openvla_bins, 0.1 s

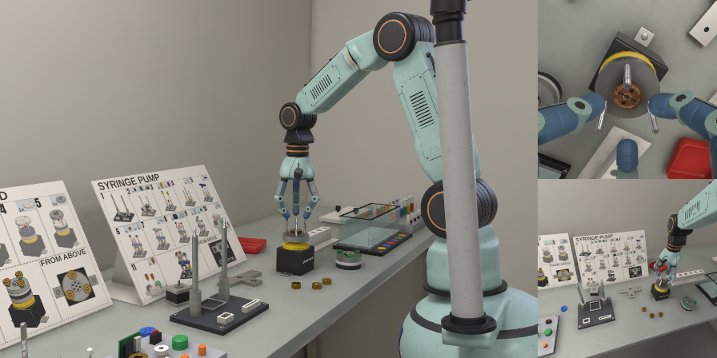R 72 87 1445, -1 99 14, -86 -8 51, 40, tips 0 -28 147, 24 14 147, -24 14 147. Base. Camera 1340, 1 -99 -13

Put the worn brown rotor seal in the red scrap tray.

127 137 130 128 128 128 71 128 128 128 128 128 128 128 128 128 128 128 128
